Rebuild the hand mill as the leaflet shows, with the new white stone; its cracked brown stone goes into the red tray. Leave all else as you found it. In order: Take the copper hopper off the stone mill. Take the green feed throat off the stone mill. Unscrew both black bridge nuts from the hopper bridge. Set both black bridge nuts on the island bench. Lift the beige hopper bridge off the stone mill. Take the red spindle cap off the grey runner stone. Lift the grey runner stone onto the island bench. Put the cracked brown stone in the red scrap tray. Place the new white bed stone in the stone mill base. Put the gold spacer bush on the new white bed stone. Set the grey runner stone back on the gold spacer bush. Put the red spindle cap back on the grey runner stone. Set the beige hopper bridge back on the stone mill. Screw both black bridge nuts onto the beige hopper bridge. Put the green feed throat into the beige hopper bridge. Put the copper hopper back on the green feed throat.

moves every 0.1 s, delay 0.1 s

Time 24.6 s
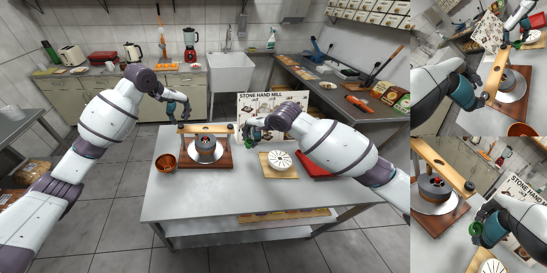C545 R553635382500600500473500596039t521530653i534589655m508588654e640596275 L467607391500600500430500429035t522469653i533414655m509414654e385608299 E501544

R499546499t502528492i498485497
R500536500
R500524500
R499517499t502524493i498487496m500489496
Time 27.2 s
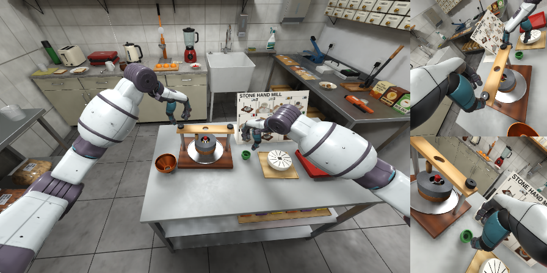C545 R553632382500600501473499596054t521521653i534595655m509595655e640596275 L467607391500600500430500429038t521471653i533413655m509413654e385608299 E501544

R500445500
R499445501
R495449502499498500500t500502501i500498500m500498500
R478467506499493500500t500505501i500495500m500495500
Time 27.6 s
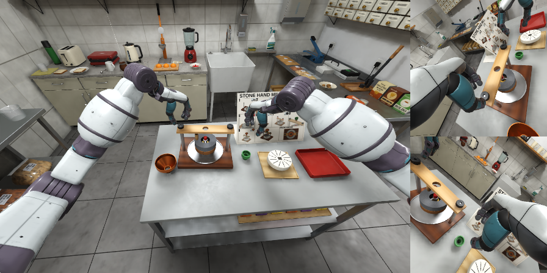C545 R553608382500600500473500596054t521521653i534595655m509595655e641588280 L467607391500600500430500429038t521471653i533413655m509413654e385608299 E501544

R462486511500489500500t500505500i500495500m500495500
R454502514500487500500t500505500i500495500m500495500
R455508514500488500500i500499500m500499500e473506526
R465509510500491500500t501511498i499495499m500495498
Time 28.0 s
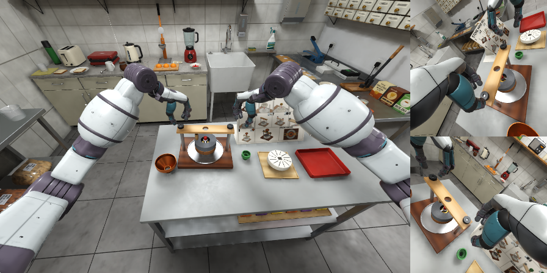C545 R537603387500600500457500590042t522527653i534589655m509589655e632588292 L467607391500600500430500429038t521471653i533413655m509413654e385608299 E501544

R478504505501494500500t500501500i500498500m500498500
R490503501t500505499i500497499m500497499
R498501500500499501500t499496501i500501501m500500501
hold
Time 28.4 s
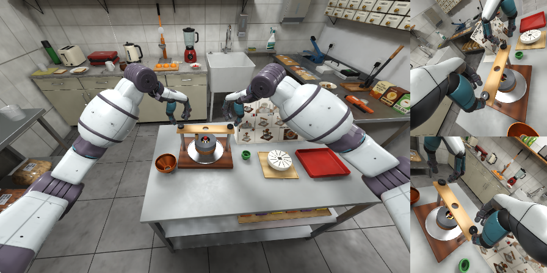C545 R528605389500600500450500587034t522532653i534586654m509586654e625589298 L467607391500600500430500429038t521471653i533413655m509413654e385608299 E501544

Rm500501501
Rt500499500
L500500500
hold
hold
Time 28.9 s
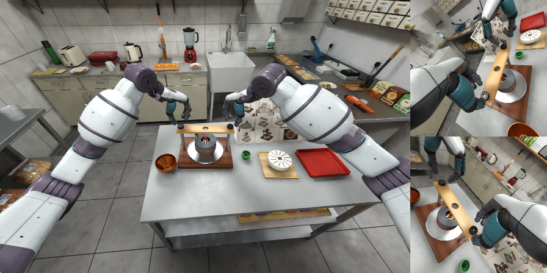C545 R528605389500600500450500587038t521529653i533587655m509587655e625589298 L467607391500600500430500429038t521471653i533413655m509413654e385608299 E501544

R500501500
R500503502 L500502499
R500504503 L500505498
R500505502 L500506499
R500505501 L500505499
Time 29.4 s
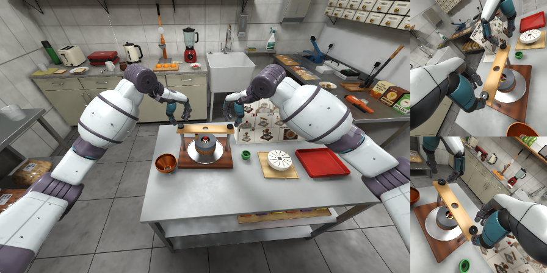C545 R529606390500600500450500587038t521529653i533587655m509587655e625590298 L467608391500600500430500429038t521471653i533413655m509413654e385608299 E501544

R500505500 L500505499
R500505500 L500506500
R500505500 L500506500
R500505500 L500506500
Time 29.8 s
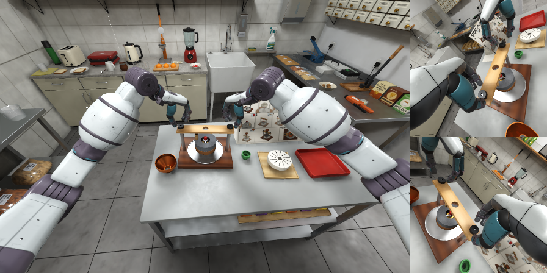C545 R529608390500600500450500587038t521529653i533587655m509587655e625591298 L467610391500600500430500429038t521471653i533413655m509413654e384609298 E501544

R500506500 L500506500
R500506500 L500506500
R500505500 L500506500
R500505500 L500506500
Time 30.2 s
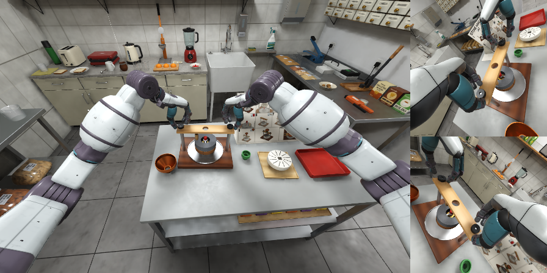C545 R529611390500600500450500587038t521529653i533587655m509587655e625592297 L467613391500600500430500429038t521471653i533413655m509413654e384610296 E501544

R500506500 L500506500
R500506500 L500506500
R500505500 L500505500
R500505500 L500505500
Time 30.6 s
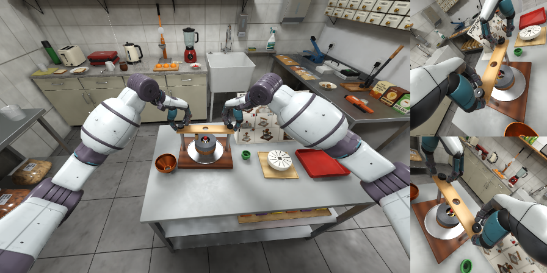C545 R529613390500600500450500587038t521529653i533587655m509587655e625593296 L467615391500600500430500429038t521471653i533413655m509413654e384612295 E501544

R500505500 L500506500
R500505500 L500506500
R500498500 L500500500
Li501499500
